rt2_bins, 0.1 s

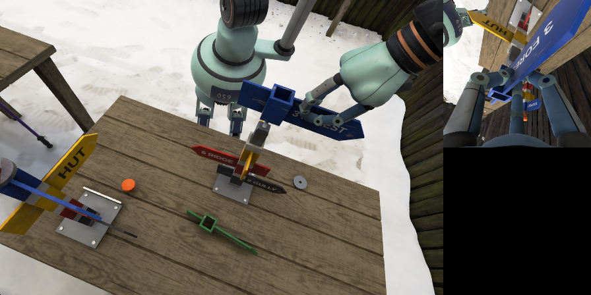R 416 105 449, -10 -33 -94, 94 -34 2, 0, tips 0 -12 146, 5 3 145, -5 3 145. Base. Camera 674 -98 727, -51 10 -86, -1 99 13

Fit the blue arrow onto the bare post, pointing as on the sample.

0 129 126 118 128 128 128 185 128 128 128 128 128 128 128 128 128 128 128 128
